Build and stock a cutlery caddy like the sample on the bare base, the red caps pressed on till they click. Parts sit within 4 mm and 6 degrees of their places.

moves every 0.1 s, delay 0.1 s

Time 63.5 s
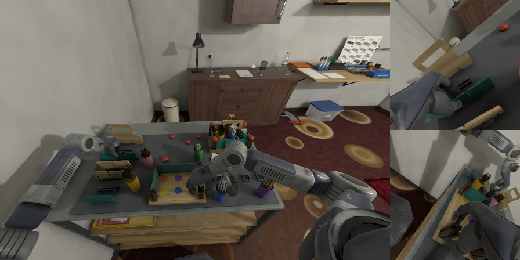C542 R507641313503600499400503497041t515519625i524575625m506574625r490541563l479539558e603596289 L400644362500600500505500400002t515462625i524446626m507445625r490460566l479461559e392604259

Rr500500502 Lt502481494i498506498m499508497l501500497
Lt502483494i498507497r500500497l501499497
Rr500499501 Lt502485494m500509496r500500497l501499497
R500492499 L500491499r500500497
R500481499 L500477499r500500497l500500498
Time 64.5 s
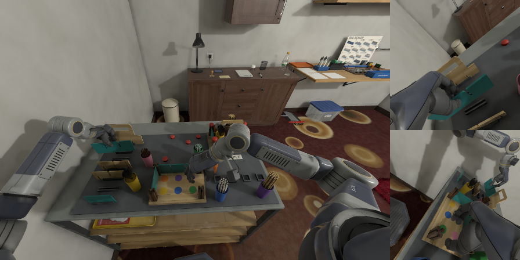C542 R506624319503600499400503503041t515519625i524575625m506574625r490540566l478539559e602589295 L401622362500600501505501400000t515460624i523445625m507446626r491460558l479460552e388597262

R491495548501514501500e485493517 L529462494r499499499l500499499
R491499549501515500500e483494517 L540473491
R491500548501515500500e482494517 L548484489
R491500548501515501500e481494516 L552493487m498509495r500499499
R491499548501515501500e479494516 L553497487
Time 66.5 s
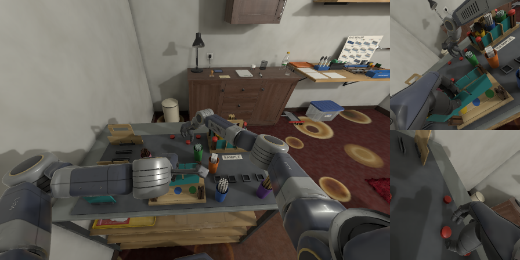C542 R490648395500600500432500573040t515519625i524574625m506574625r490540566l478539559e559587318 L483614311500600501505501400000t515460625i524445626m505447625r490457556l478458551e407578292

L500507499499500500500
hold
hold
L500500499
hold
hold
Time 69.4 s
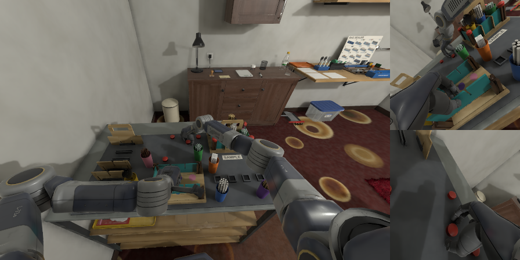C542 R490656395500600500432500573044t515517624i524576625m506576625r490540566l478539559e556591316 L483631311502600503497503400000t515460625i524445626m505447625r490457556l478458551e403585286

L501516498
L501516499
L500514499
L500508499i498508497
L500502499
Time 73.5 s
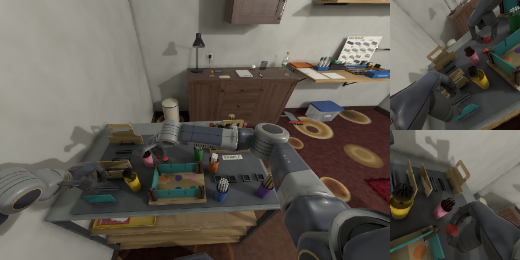C542 R459627345500600501433500574022t515527624i524564625m506565625r490543556l478542551e557577321 L413621308500600500504500400022t515472624i524434626m506435626r490460566l478460559e375574214

R492506486 L476536498499499501500
R498504494 L487540499
L495538499e506519497
R502499499 L500531498e506517498
L502520498e504512499
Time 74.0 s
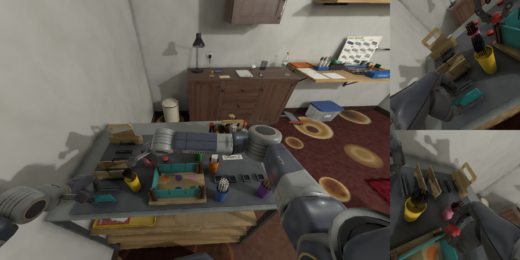C542 R456630340500600500433500574022t515527624i524564625m506565625r490543556l478542551e553579320 L403641308500600499505499400022t515472624i524434626m506435626r490460566l478460559e379583207

L501508499e501505500
Le500501502
hold
L502499499
hold
hold
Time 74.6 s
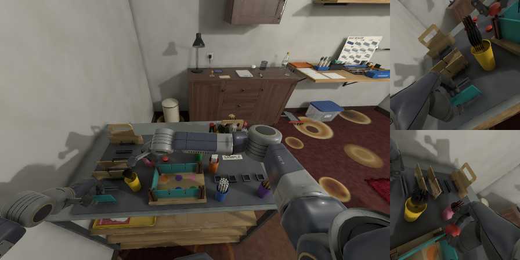C542 R456630340500600500433500574022t515527624i524564625m506565625r490543556l478542551e553579321 L403645307500600499505499400022t515472624i524434626m506435626r490460566l478460559e381587207

R502500500
hold
hold
hold
R502503499
R503507499
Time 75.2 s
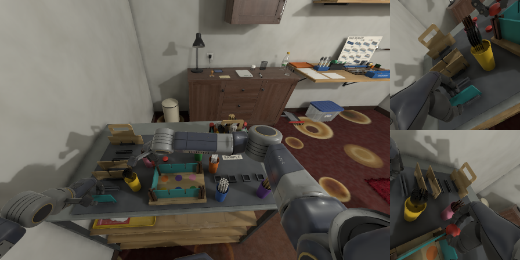C542 R456630341500600500433500574022t515527624i524564625m506565625r490543556l478542551e553579321 L403645307500600499505499400022t515472624i524434626m506435626r490460566l478460559e381587207

R503508499
R502507499
R501505499
hold
hold
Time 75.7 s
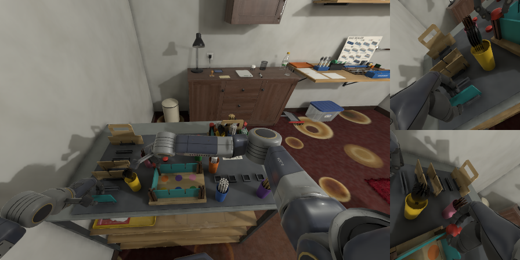C542 R456633341500600500433500574022t515527624i524564625m506564625r490543556l478542551e554581320 L403645307500600499505499400022t515472624i524434626m506435626r490460566l478460559e381587207

Rt500513497i499494499m500494498 L501499501501500499500t500496500i500506500m500505500
Rt500504499i500498499m500498499 Lt500495500m500506500
Rt500499500i500501500m500501500 Li500507500m500506500
Rt500498500i500502500m500502500 Lt500496500i500507499m500506499
Rt500497500i500503500m500503500 Lt500496500i500507500m500506500
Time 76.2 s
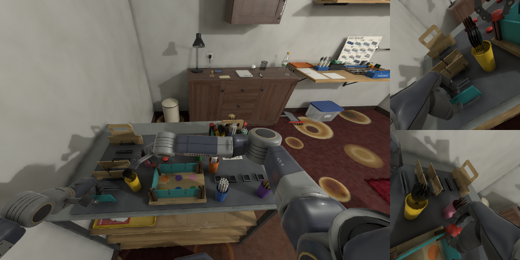C542 R456633341500600500433500574025t515525624i524565625m506566625r490543556l478542551e554581320 L403645308501600500505500400012t515467624i524441626m506441626r490460566l478460559e381587207

R501498499t500496500i500504500m500504500 Lt500496500i500506500m500505500
R502487500t500493500i500509500m500509500r500500503l501498502 Lt500496500i500505500m500505500
R504478504500501500500r500499504l501497503 Lt500495500m500504500
R514485517500504500500i500506500r500498507l500498505e509490502 Lt500497499i499503499m500501499
R524496530500507500500e516495500 Lt501492497i498505498m500503498r500500499l500500499
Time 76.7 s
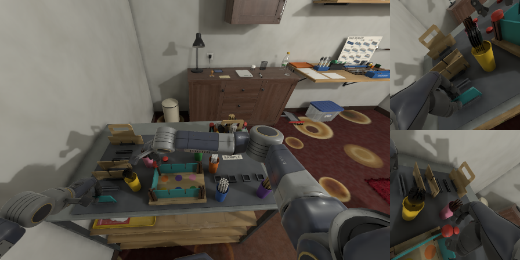C542 R458628342500600500434500575041t515518624i524574625m506575625r490542559l479539554e554580321 L403645308501600500505500400001t515464625i524447626m506447626r490460566l478460559e381587207

R530506537500508500500r500500503l500500503e519502498 Lt501487495i498508497m499505497r500500497l501500497
R531511538500508500500r500500502e517505497 Lt501486495m499506497
R531513538500508500500r500500502l501500502e514505497 Lt501486495i498509497m499507497r500500497
R530513538500509500500 L501499499r500500497l500500498
R530513538500509500500l500500502 Lm500506497l500500498
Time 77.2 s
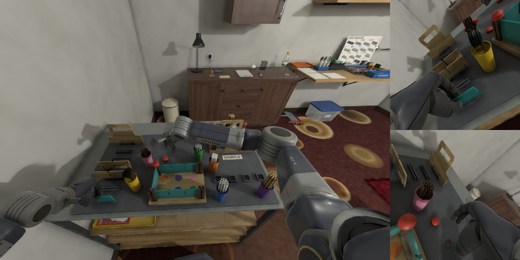C542 R473633363501600500446501584044t515517624i524576625m506576625r490541565l479539558e563580319 L403645308501600500505500400000t515463624i524448626m506448625r490460562l479460556e381587207

R531513538501509500500r500499501 Lr500500497l500500498
R531513538501509500500l500500501 Lr500500497l500499498
R530513538501509501500e502502499 L501497499
R531513538500509500500 L501486499r500499498l500499498
R531513538500508500500 L502473499
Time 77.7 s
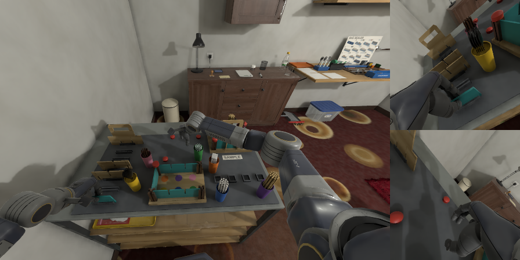C542 R490641384500600500461501592044t515517624i524576625m506576625r490540566l478539559e567583318 L403644308501600500505500400000t515463624i524449626m506448625r490460558l479459553e381587206

R530513538501508500500 L506462499501502500500e492477503
R529513537501509500500 L512455498501505500500r499499499l500499499
R526511533501508500500 L524459496500510500500
R523509527501506500500 L536469494500515500500
R513505515501504500500 L543481494500517500500t502486495r500499499
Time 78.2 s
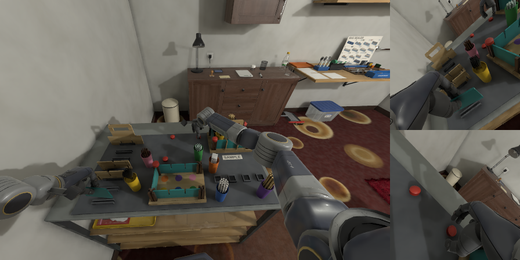C542 R505648404501600499476501597044t515517624i524576625m506576625r490540566l479539559e561584318 L410623307500600501494501400000t515463624i524449626m507448625r490458557l478458551e377575208

R504501504 L546489494500518500500
L546493494500518500500e494494525
L546495494500519500500
L546495495500519500500
L546494497500518499500
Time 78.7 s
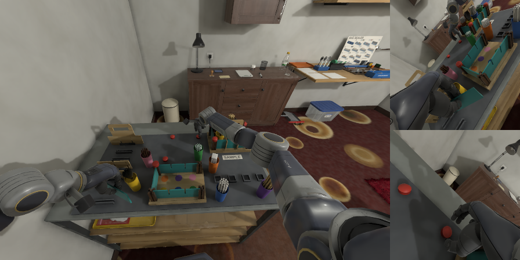C542 R507649407501600500478500598044t515517624i524576625m506576625r490540566l479539559e559585319 L435618304500600501460500408000t515463624i524449626m507448625r490458556l478458551e374572218

L545494500500518499500e498497544
L545494503500519500500e500495550
L544494506500519500500e505495554
L543494508500518500500
L543494510501518500500
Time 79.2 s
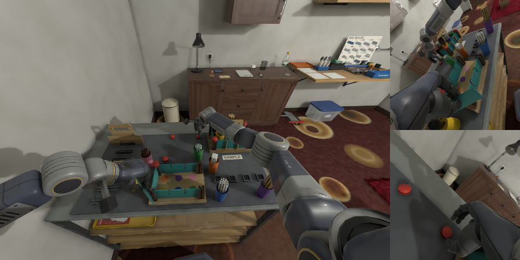C542 R507648407501600500478500598044t515517624i524576625m506576625r490540566l479539559e559585318 L459615305500600500430500428000t515463624i524449626m507448625r490458556l478458551e374570243

L542494512501518499500
L542494515500518499500e524499551
L541494517500518500500e527498549
L541494519501519500500e531499546
L541494521501519499500e533500542
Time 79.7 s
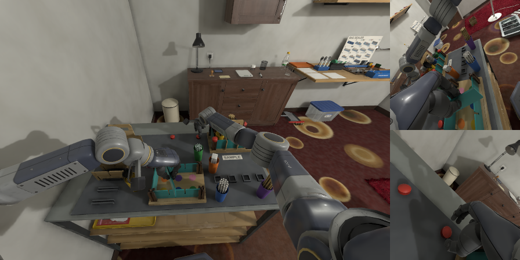C542 R507649407501600500478500598044t515517624i524576625m506576625r490540566l479539559e559585318 L482613314500600500410500457000t515463624i524449626m507448625r490458556l478458551e385569271

L540494521500518499500
L539495521500518500500
L537500519501517500500
R501499498 L533508517501515500500
L520516510501509500500e524511513
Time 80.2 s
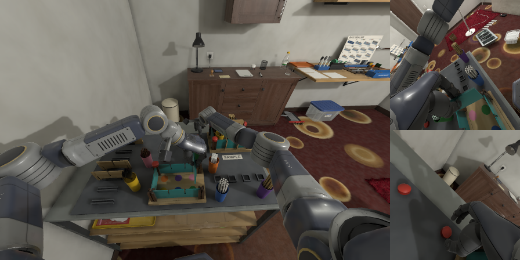C542 R507648407501600500478500598044t515517624i524576625m506576625r490540566l479539559e559585318 L503611325500600500401500489000t515463624i524449626m507448625r490458556l478458551e405570292

L507520503e508509503
L500513499500500499500
L499504498500500499500
hold
L500499499
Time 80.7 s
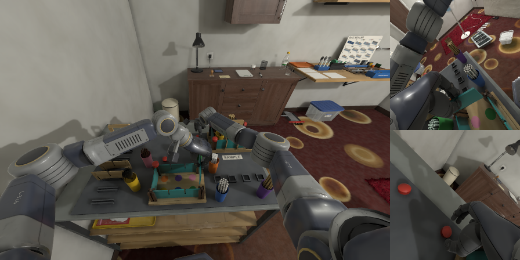C542 R507649407501600500478500598044t515517624i524576625m506576625r490540566l479539559e559585318 L507618327501600500400501495000t515463624i524449626m507448625r490458556l478458551e411574295

hold
hold
R499498498 L499499499
R498498498
L499500499
hold
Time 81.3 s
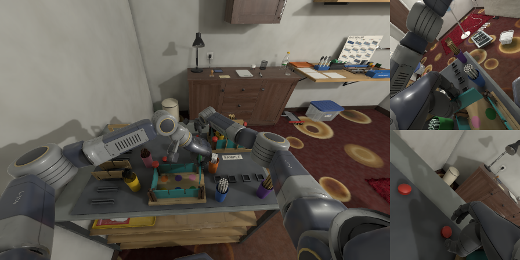C542 R506648407501600500478500598044t515517624i524576625m506576625r490540566l479539559e559585318 L507618327501600500400501495000t515463624i524449626m507448625r490458556l478458551e411574295

hold
hold
R500507498500500501500 L501502499499498499500t503485495r500499500
R501514498 L502506499499496497500
R500517498 L501511499499496497500
R499515498 L501513499
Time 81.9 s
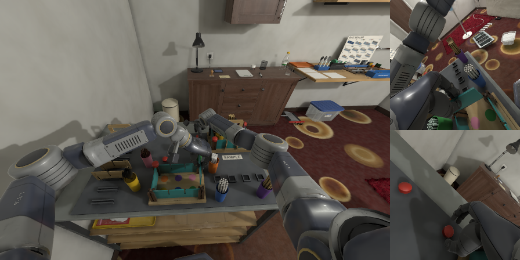C542 R506652407500600500478500598044t515517624i524576625m506576625r490540566l479539559e558586318 L507619327503600499400503492000t515462624i524449626m507448625r490457556l478458551e410576294

R500508498500500500500 L500514498
L500513499
L500508499
R500499498
hold
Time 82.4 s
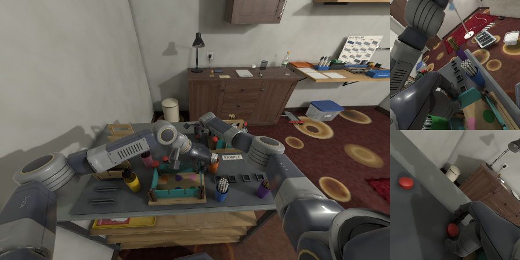C542 R506656407500600500478500598044t515517624i524576625m506576625r490540566l479539559e556588317 L507626327504600499401504490000t515462624i524449626m507448625r490457556l478458551e410580293

hold
L500506499
L500513499e502504500
L500516499
L500516499500501500500
L499516499
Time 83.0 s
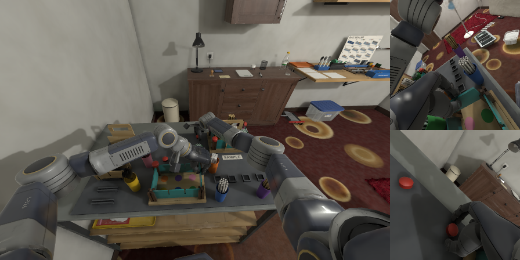C542 R506656407500600500478500598044t515517624i524576625m506576625r490540566l479539559e556588317 L507631327504600499401504490000t515462624i524449626m507448625r490457556l478458551e411582293

L500516499500500500500
L500516499
L500514498
L500508499
hold
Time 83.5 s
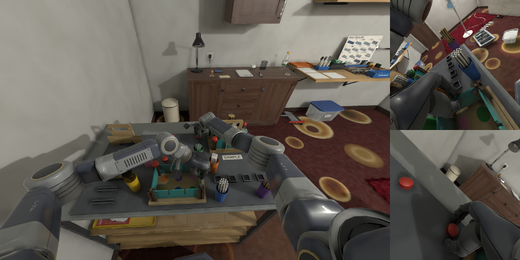C542 R506656407500600500478500598044t515517624i524576625m506576625r490540566l479539559e556588317 L507640327504600498400504491000t515462624i524449626m507448625r490457556l478458551e411587291

L500500499
hold
Rt500504500i500497500m500496500 Lt502489496i498506497m499504498
Rt500505500i500496500 Lt501496499i499502499m500501499
Rm500495500 Lt500501500i500499500m500499500
Rt500504500i500496500m500496500 Lt500502500i500498500m500498500
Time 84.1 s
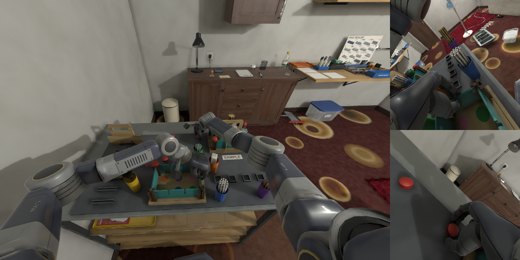C542 R506656407500600500478500598037t515521624i524573625m506573625r490540566l479539559e556588317 L507640328504600498401504491000t515463624i524448626m506447625r490457556l478458551e412588291

Rt500503500i500496500m500496500 Lt500503500i500497500m500497500
Rt500503500m500496500 Lt500504500i500496500m500496500
Rt500503500i500496500m500496500 Lt500510500i500487500m500489500r500502503l501502502
Rt500504500i500496500m500496500 Lt500506500i500489500r500501503l500501502
Rm500495500 Lr500502507l501502505
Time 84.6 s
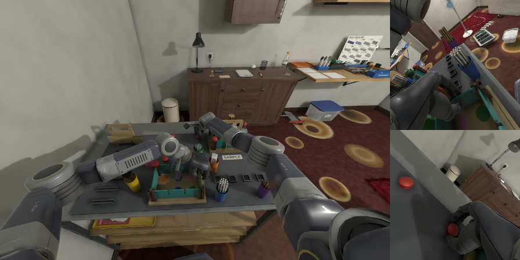C542 R506656407500600500478500598027t515525624i524567625m506567625r490540566l479539559e556588317 L507640328504600498401504491016t515470624i524439626m506439625r490458558l479459552e412588291

Rt500499500i500496500m500501500 Ll500501504
Ri499496500m500501500 Lr500500504
Rt500502499i499501500m500498499 Lr500500502l500500502
Rt501511498i499499499m500494498r500500499l500500499 Lr500500502
Rt501516497i499496499m500492498r500500497l501500497 Ll500500502
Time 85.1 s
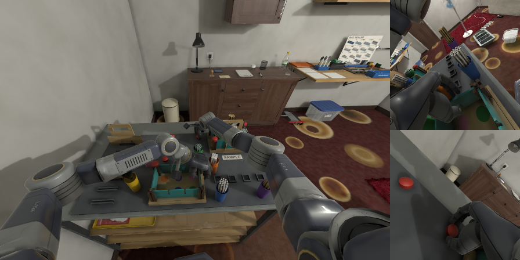C542 R506656407500600500478500598026t515524624i524565625m506566625r490540566l479539559e556588317 L507640327504600498401504491023t515472624i524434626m506434625r490459564l478460557e412588291

Rt500512498m500494498
Rt500512497i499494498m500493497r500500497l501501497 Lr500501501
Rr500500497l501501497 L500498499l501500501
L499487499e499491503
R500497498t500513497i500495499m500493498r500500497l500500498 L498473499500499500500e496483504
